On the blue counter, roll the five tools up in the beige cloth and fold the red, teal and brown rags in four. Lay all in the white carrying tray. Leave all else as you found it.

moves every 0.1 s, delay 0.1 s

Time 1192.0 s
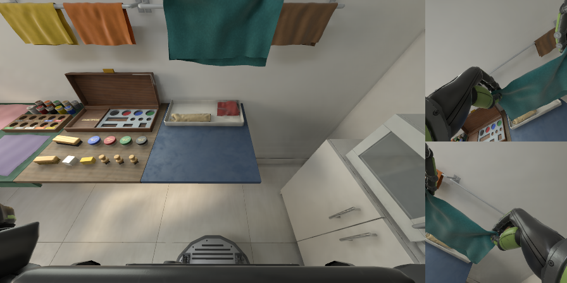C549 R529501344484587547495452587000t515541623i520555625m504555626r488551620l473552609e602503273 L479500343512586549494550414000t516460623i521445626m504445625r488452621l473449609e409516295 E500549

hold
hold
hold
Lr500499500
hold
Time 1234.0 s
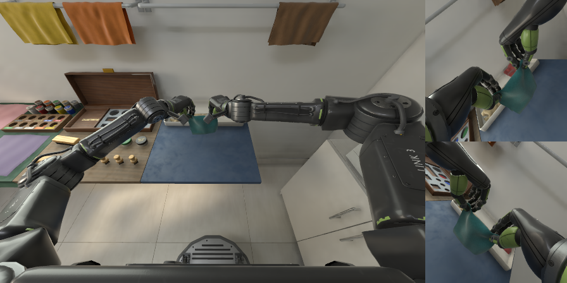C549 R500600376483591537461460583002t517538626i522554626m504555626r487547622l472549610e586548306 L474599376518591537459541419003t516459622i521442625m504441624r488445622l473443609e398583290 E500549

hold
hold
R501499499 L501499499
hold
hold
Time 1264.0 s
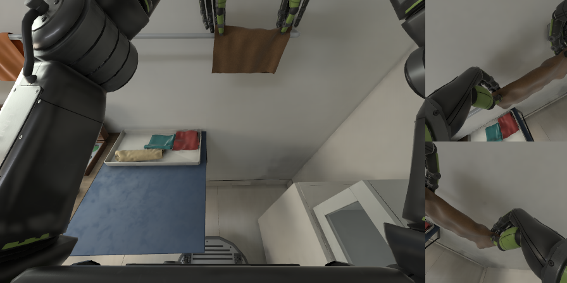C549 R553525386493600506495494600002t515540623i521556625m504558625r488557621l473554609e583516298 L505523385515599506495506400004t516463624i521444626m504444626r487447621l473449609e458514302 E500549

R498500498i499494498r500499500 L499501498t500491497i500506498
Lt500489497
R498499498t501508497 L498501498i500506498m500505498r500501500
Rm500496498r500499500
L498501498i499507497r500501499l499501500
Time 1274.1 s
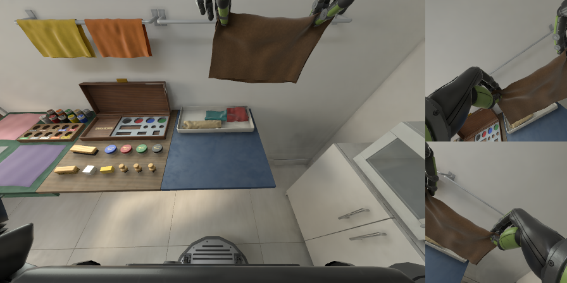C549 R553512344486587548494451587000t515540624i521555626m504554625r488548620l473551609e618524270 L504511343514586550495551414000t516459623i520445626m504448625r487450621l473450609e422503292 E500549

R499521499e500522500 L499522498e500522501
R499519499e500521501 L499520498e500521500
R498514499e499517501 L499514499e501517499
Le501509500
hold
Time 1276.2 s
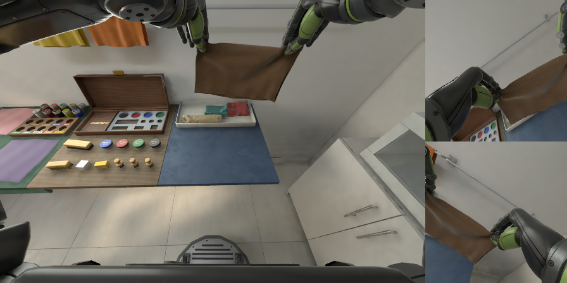C549 R541527342491589545504455589000t515540624i521555626m504554625r488548620l473551609e614522276 L492526347517585551489553416000t516459623i520445626m504448625r487450621l473450609e407514293 E500549

R477526493497507500500 L479526505500504500500
R478525493496507500500 L483526505500505500500
R480525493496508500500e477491518 L486526505500506501500
R481524492495509500500e475491518 L488524506500507501500
R481524490494509501500e473493518 L489524506499508501500
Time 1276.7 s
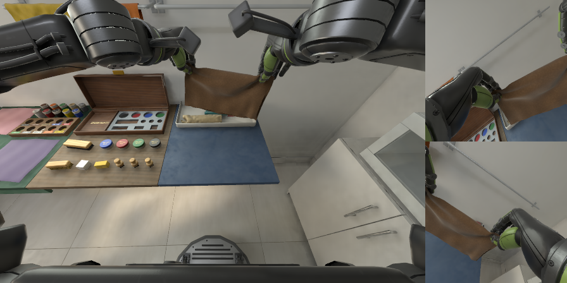C549 R530542339497592540517461590000t515540624i521555626m504554625r488548620l473551609e604519286 L482540351521585549480553417000t516459623i520445626m504448625r487450621l473450609e395525289 E500549

R481525488494509501500e472495518 L490525505499509501500
R481525487493510502500e471489513 L491526505499510501500
R481525486492511502500e469482508 L491526506498511502500
R482524486492512502500e468478504 L491525506498512502500
R483525486491512503500e468480502 L491525506498513502500
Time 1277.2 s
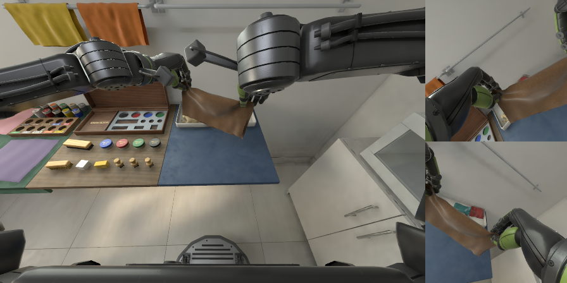C549 R520556332501596528536474590000t515540624i521555626m504554625r488548620l473551609e588512294 L477554354527587542463549421000t516459623i520445626m504449625r487450621l473450609e386536285 E500549

R484525486491511503500e469483501 L493525506497513502500
R484524487491511503500e470491505 L494524507497512502500
R485523488491512504500e473501510 L496524506498512502500
R485524489492511504500 L497523506498513503500
R485522491493510504500 L498522506498512503500
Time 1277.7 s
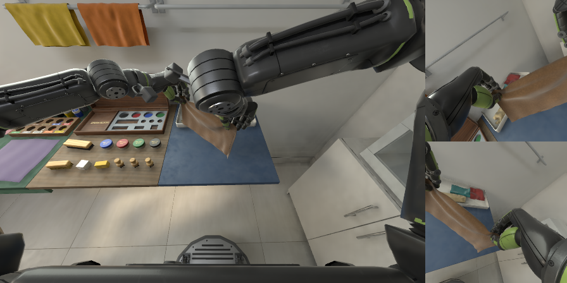C549 R511570325499599511557491582000t515540624i521555626m504554625r488548620l473551609e572506296 L474569358532590530443544430000t516459623i520445626m504449625r487450621l473450609e383541282 E500549

R486521493492510504500 L499521506498512503500t500489496
R486520494493510504500 L501520506498512503500
R486520495493510504500 L503519506498512503500
R486520496494510505500 L505520505497512504500
R486520496494510506500 L507520505497513505500
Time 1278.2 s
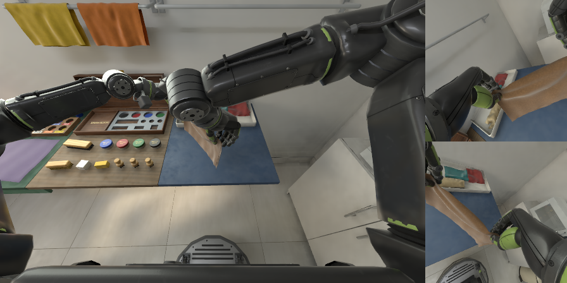C549 R502582321493600498571506570000t515540624i521555626m504554625r488548620l473551609e561513303 L474581362533592519427538443000t516459623i520445626m504449624r487450621l473450609e386547286 E500549

R486520496494510507500 L510520505497514505500
R486520496494511507500 L511520506497513505500
R486519496494511507500 L511519505497513505500
R487518497495510507500 L511517505498513505500
R487517497496509507500 L512516505498512505500e524506516
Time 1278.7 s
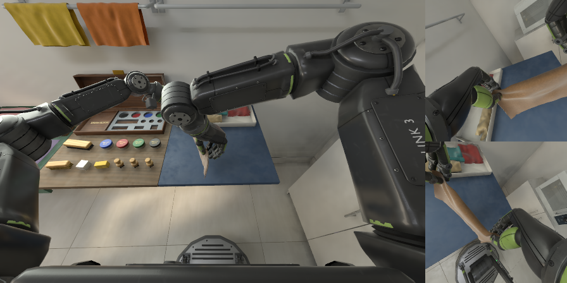C549 R493593320480597490582523552000t515540624i521555626m504554625r488548620l473551609e555522307 L479592365528596505412527462000t516459623i520444626m504449624r487450621l473450609e396555295 E500549

R488516497496509507500 L512516504497511505500e526503517
R490514497496508506500 L510513503498510504500
R492513497496507505500e497510503 L509512502498509504500
R493509498497506504500 L507508502498507503500
R495507498498505503500 L506507502499505502500
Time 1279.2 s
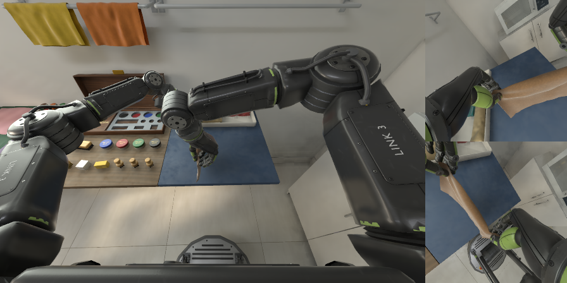C549 R486602318468594487586535537000t515540624i521555626m504554625r488548620l473551609e552530310 L483600367520598496404519479000t517459623i520444626m504449624r487450621l473450609e408557303 E500549

R498504498 L504504501500503501500
L502500499
R501499498500500501500
hold
hold
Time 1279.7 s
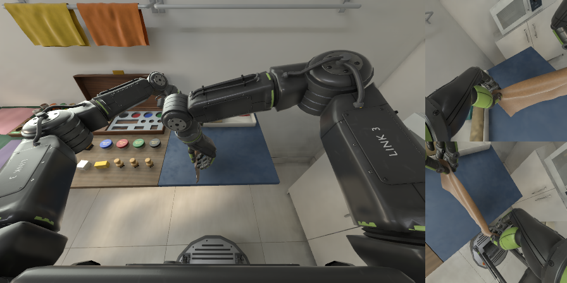C549 R485604318465593487587537533000t515540624i521555626m504554625r488548620l473551609e552531310 L484602367519598495403518483000t517459623i520445626m504449624r487450621l473450609e412558305 E500549

hold
R502499499
R503499500 L503498500
hold
hold
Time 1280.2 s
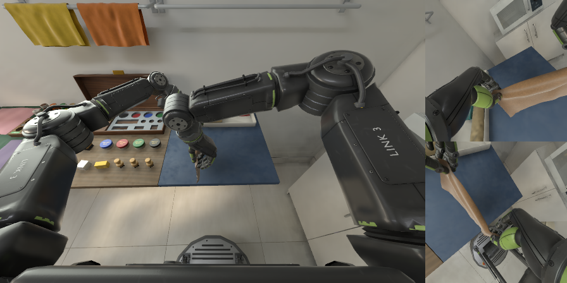C549 R485604318465593486586538533000t515540624i521555626m504554625r488548620l473551609e552531310 L485602368519598495403518483000t517459623i520445626m504449624r487450621l473450609e412558305 E500549

hold
hold
hold
hold
hold
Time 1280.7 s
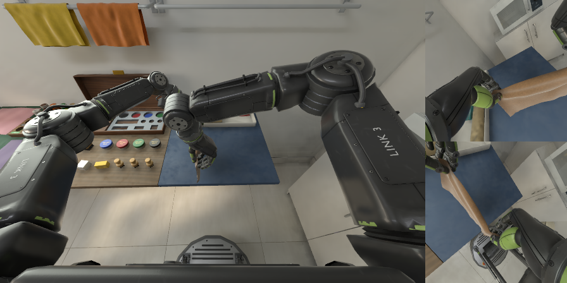C549 R485604318465593486586538533000t515540624i521555626m504554625r488548620l473551609e553531310 L485602368519598495403518483000t517459623i520445626m504449624r487450621l473450609e412558305 E500549

hold
hold
hold
R504507497 L504507497
R508516495500501501500 L507516495
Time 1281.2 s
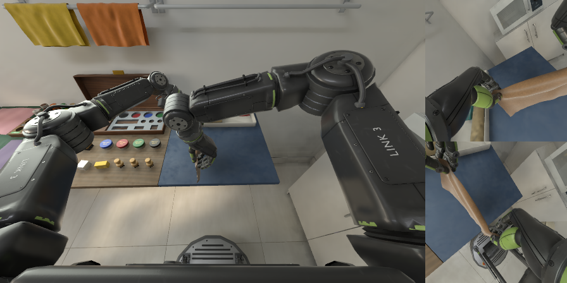C549 R486604318465593487586538534000t515540624i521555626m504554625r488548620l473551609e553531310 L485602368519598495403518483000t517459623i520445626m504449624r487450621l473450609e412558305 E500549

R511521494 L511521494500500499500
R513522495499501501500 L513522494
R515519497499501501500 L514519496501500498500
R516516499500501502500 L515516498
R517514499500501502500 L516513499500500498500
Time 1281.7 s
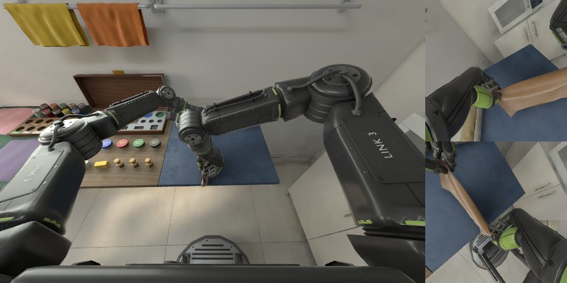C549 R492615317463592486586540531000t515540624i521555626m504554625r488548620l473551609e557537311 L491613366521598495404520483000t517459623i520445626m504449624r487450621l473450609e414565305 E500549

R519513499 L518513498
R520513499499501501500 L518513498501500499500
R520514499 L519513498501500499500
R520515499500501502500 L519515499e517506504
R521517499500501502500e520508497 L520517499
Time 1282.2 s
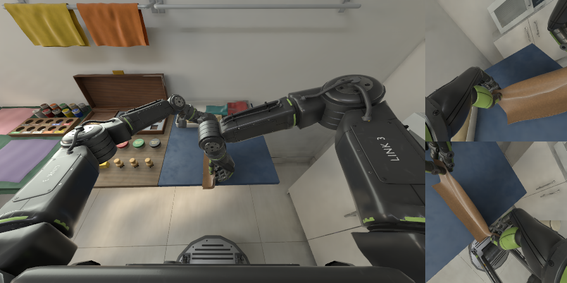C549 R501623317460591486586542530000t515540624i521555626m504554625r488548620l473551609e567542311 L500621366524597495404523483000t517459623i520444626m504449624r487450621l473450609e421570307 E500549

R522517500499501502500e521507496 L521516499
R522517500499501502500 L521517499
R521517499499501502500 L520517499
R519515499500500502500 L518514498
R518514500500500502500 L517513498
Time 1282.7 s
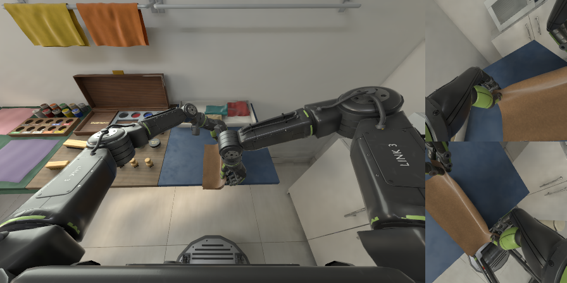C549 R513633317456589485584546528000t515540624i521555626m504554625r488548620l473551609e578546309 L511631366524597495404522483000t517459623i520444626m504449624r487450621l473450609e431575308 E500549

R516512500500501501500 L516512499
R515511499500501501500 L516511499501500500500
R516510499499501501500 L515511498501500501500
R515509500 L514510498501500501500
R513508500500501501500 L512508499501500501500
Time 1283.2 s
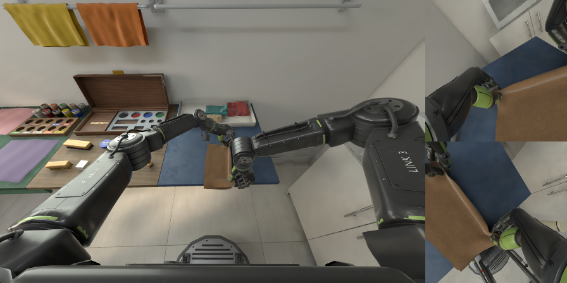C549 R522640317454587485583549526000t515540624i521555626m504554625r488548620l473551609e587550306 L520638366523597496404522483000t517459623i520444626m504449624r487450621l473450609e442579308 E500549

R510507499 L509506499501500501500
R507505499500500501500e506500497 L507505498
R503502499
hold
Li500510496
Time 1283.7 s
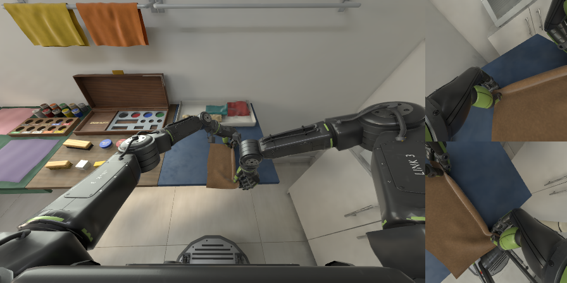C549 R526642317452587485583550526000t515540624i521555626m504554625r488548620l473551609e591551304 L524641366522598497404521483000t516459623i520444626m504449625r487450621l473450609e448580307 E500549

L499500499
hold
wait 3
R498499499
hold
hold
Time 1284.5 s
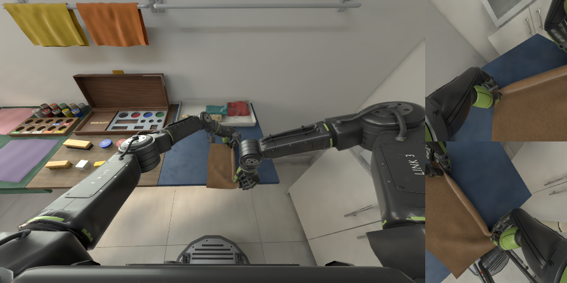C549 R525642317452587485583550526000t515540624i521555626m504554625r488548620l473551609e591551304 L524641366522598497404521483000t517459623i521444626m504448625r487450621l473450609e448580307 E500549

hold
R498498499t502511496i500492497r500501501 L501499499501499500500t500491497i499509497m500502499r500499500
R497498499t501504498i500497498m500501499r500506501l499505501 L502499499t499498499i500503498m500498500r500495501l499495500
R497497499t500497500i500503499m500505500r500509501l499508501 L502498499502499500500t499505501i500498499m500493500r500491501l499489501
R497497498t500493501i500506500m500506500r500508500l500510500 L503498499503499499500t498508501i500495499m500491500r500491501l499489500
R497497498t500490501i500509500m500508500r500509500l500506499 L503497499503499499500t499512501i500492500m500490500r500491500l500491500
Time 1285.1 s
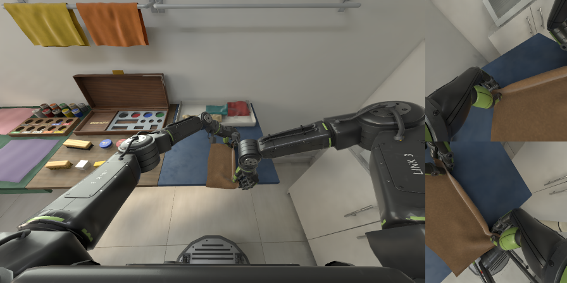C549 R525642317452587485583550526001t515539623i521555625m504556625r487554621l472556610e591551304 L525641367522598498404521482000t516460623i521444625m504446625r487445621l472445610e448580307 E500549

R497497498r500508500l500507500 L502497499502498500500m500494501l501494499
R497497498t500495500i500505500m500505500r500507500l500507500 L502497499502498500500t500508500i500494500m500494500r500494500l501493500
R498497498t500496500i500504500m500503500r500505500l500507500 L502497499502498499500t500508500i500495500m500495500r500494500l500493500
R502496499l500504500 L502495499501498499500t500505500i500496500m500496500
R506495499m500502500r500502500l500503500 L501492499501498498500t500503500i500496500m500496500r500496500l500496500
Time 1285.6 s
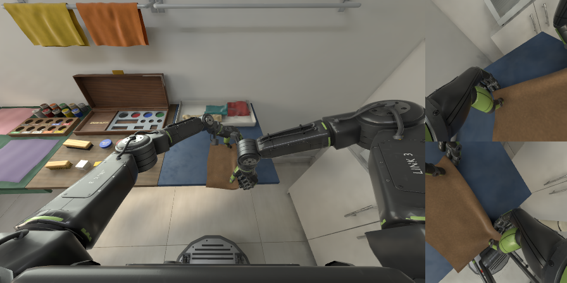C549 R524641316452587485583550526022t515529624i521565625m504565625r487565621l472567609e590551304 L527640367523597503405523480025t515473624i521434625m504434625r487433621l473431609e446580307 E500549

R510493499l500501500 L500489499500498498500
R511492498t500498500i500502500m500503500r500502500l500502500 L498487499500497497500t500502500i500498500m500497500r500498500l500497500e491494502
R509490499501498498500 L496485498500496497500e486491502
R507487499502495496500t500497500i500503500m500503500r500503500l500503500 L493482498500495496500i500499500r500499500
R505484499503491494500l500502500 L490480496500493496500
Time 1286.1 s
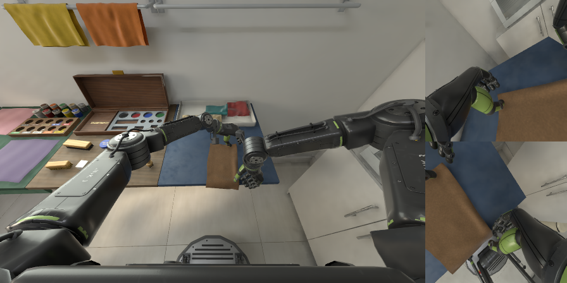C549 R528638316453587485583549527028t515526624i521568625m504569625r487568621l473571609e594548302 L527635367526596505407526475033t515477624i521430625m504429625r487429621l473426609e440578308 E500549

R504482499504489491500t500497500i500503500m500502500r500503500l500503500 L487479495499491496500t500501500i500499500m500499500r500499500l500499500
R503482499505487490500 L487478493498491496500
R503482499505487490500t500497500m500502500r500502500l500502500 L487478493499492496500
R502485499504488492500 L488482494499493496500e480479500
R502488499503491493500e491487502 L491486495499494497500e487482500
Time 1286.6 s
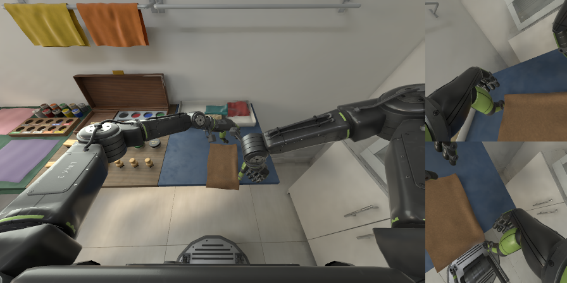C549 R532629316470594484581534547034t515522624i521572625m504571625r487572621l473574609e592541302 L521624365532594508414533461035t515478624i521428625m504428625r487428622l473425609e426569309 E500549

R501493499501495496500 L495491496
hold
hold
hold
R500499499503497498500i500501500 L494499494501498500500t500501500i500499500m500499500r500499500l500499500
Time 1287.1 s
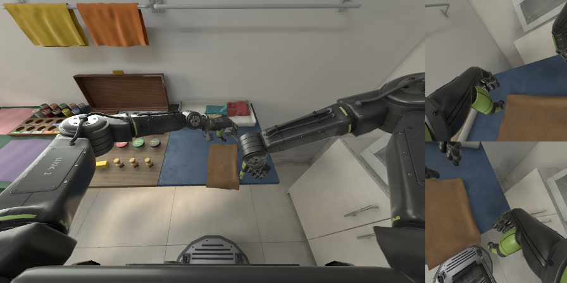C549 R533626316478596484579528555036t514521624i521572625m504572625r487573621l473575609e589537303 L519621364534594509417534456035t515478624i521428625m504428625r487428622l473425609e422564309 E500549

R499499499506495495500m500501500r500501500l500501500 L488498490502496500500t500502500i500498500r500498500l500498500
R498500499507494494500e489503506 L485497489503496500500m500499500
R498500500507494495500e492508505 L488498487502497500500
R499500501507495495500t501499500i500501500r500501500l500501500e496512504 L487499486502497500500t500501500i500499500m500499500r500499500l500499500
R500500501508494493500e494515505 L482499485503495500500
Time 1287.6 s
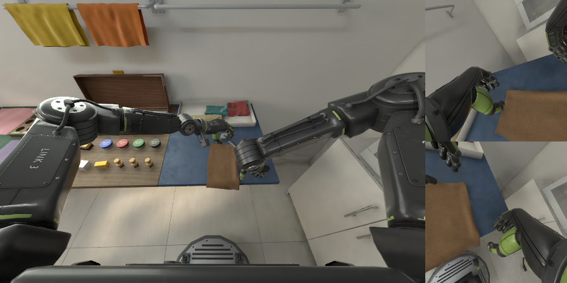C549 R533627317486599492575516564037t514521624i521573625m504573625r487574621l473576609e586538305 L514621360534593514420536452038t515480624i521427625m504427625r487426622l473424609e421549309 E500549

R501501500510492492500t500498500i500501500m500501500r500501500l500501500 L475498485504493501500t500502500i500498500m500498500r500498500l500499500e514458495
R500501500511491491500e485508507 L473499485504493502500e494481494
R498501501511490490500i500501500m500501500r500501500l500501500 L472500484504493501500t501502500i500498500m500498500r500498500l500498500e481495494
R499502502511490491500t500499500m500501500 L474500483504493501500e474502493
R500502502512490491500t500499500i500502500m500502500r500501500l500502500 L477499483504493501500t500502500i500498500m500498500r500498500l500498500e473503492
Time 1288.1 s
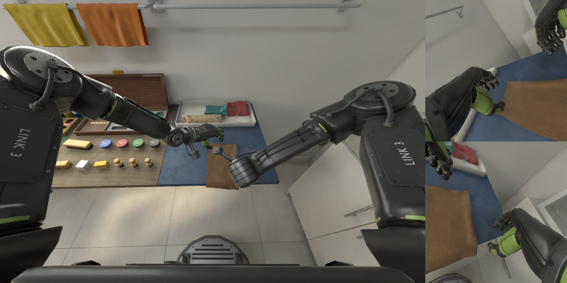C549 R533627319501600508565493576040t515519624i521574625m504574625r487575621l473577609e579543309 L501620353531592524425539446043t515482624i521424625m504424625r487424622l473422609e423530307 E500549

R502502500511490491500t500499500m500501500r500501500l500501500 L480500482504493501500e477506493
R502502500511490492500t500498500i500502500m500501500r500502500l500501500 L482499482504493501500t500502500i500498500m500498500r500498500l500498500e480505493
R502502500510490494500e493512503 L484499482504493501500e483505494
R503502499509489495500t500498500m500502500l500502500e501517501 L487500483503493500500t500502500i500498500m500498500r500498500l500498500e485506495
R504501499508489496500r500501500e506516499 L492500484503494500500m500499500e492507498
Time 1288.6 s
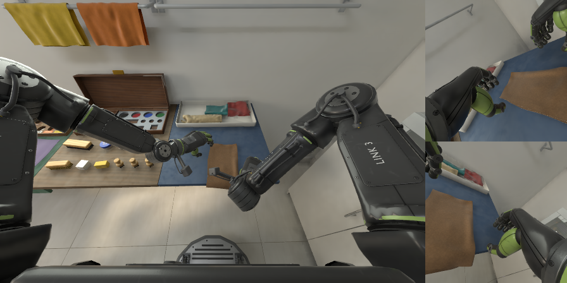C549 R535629320512595530546468583044t515517624i521576625m504576625r487577621l473578609e571547311 L490620344525590535433542439047t515484624i521422625m504422625r487421622l473419609e411532303 E500549

R504502498507490497500t500498500i500502500m500502500r500502500l500502500e508515498 L496500484503494500500t500502500i500498500m500498500l500498500e496507500
R503502497506489498500e510513498 L499500484502495500500m500499500e495511500
R502502497506488498500t500498500i500502500m500502500r500502500l500502500e511511497 L501501484502495499500t500502500i500498500m500498500r500498500l500498500e492517500
R501502496505488498500e512509496 L502501484502494498500e492522500
R500502495505487499500t500498500i500502500m500502500r500502500l500502500e514508495 L503502484502494498500t500503500i500498500m500498500r500497500l500498500e493525500
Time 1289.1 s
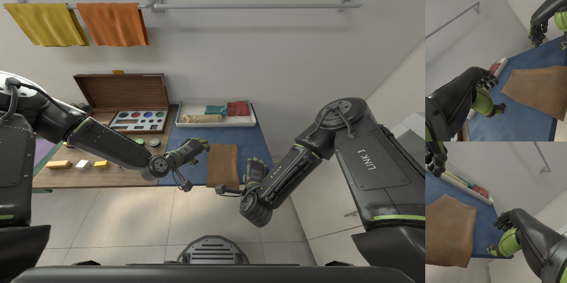C549 R536630320510589544526455585049t515515624i521578625m504579625r487579621l473581609e575554310 L487621336522588542440546434052t515486624i521419625m504420625r487419621l473416609e407537302 E500549

R499502495504486499500e519509493 L503503484502495498500e493528499
R499502495504485499500t500497500i500503500m500502500r500503500l500503500e528513488 L503505483502495497500t500503500i500498500m500498500r501498500l500498500e494530498
R499502494504485499500m500502500e535516484 L504505482502494496500e496534497
R498502494504485499500t500497500i500503500m500503500r500503500l500502500e535515481 L505505483502494496500t500502500i500498500m500498500r500498500l500499500e496536497
R497502495504485499500e533512480 L504506483502495496500m500498500l500499500e497536495
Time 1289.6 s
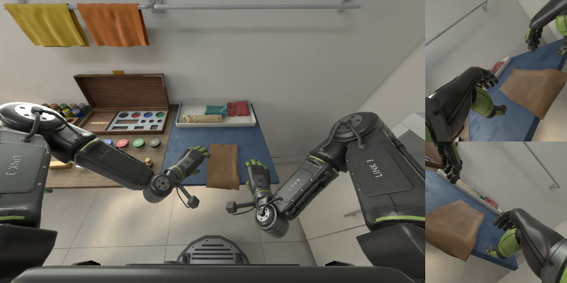C549 R535631318499585552502448585055t514512624i521582625m504582625r487582621l473585609e588561305 L489624327521586547450551430058t515490624i521417625m504417625r488416621l473413609e404553302 E500549

R497502495504485499500t501497500i500503500m500503500r500502500l500502500e531509480 L504507484502495496500t500502500i500498500m500498500r500498500l500498500e499536493
R496502495504486499500e527507480 L504507485502496496500e499535492
R496502495504487500500t500498500i500502500m500502500r500502500l500502500e522505482 L504507486502496497500t500502500i500498500m500498500r500498500e499535490
R496502496503488500500e518503485 L504508486502496497500e500534489
R496503496503490500500t500498500i500501500m500501500r500502500l500501500e514503487 L504509487502497496500l500499500e501531488
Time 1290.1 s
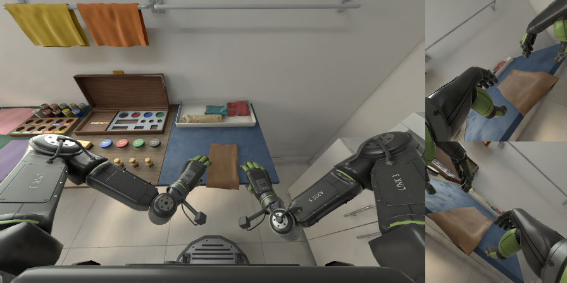C549 R532633316486582556479442579062t515509624i521585625m504585625r487585621l473588609e602566295 L491627320522583552460556428063t515492624i521414625m504414625r488414621l473411609e402573298 E500549

R495502496503491501500m500501500e510504490 L503509489502497497500m500499500e501526489
R495502496503492501500i500501500e507504492 L502509492502498498500e502521490
R495503496503494501500e505506494 L502509493503499498500
R496503497503497501500e502509495 L503508494503499498500
R496507497502498501500e501513495 L502512496502499499500e502515492
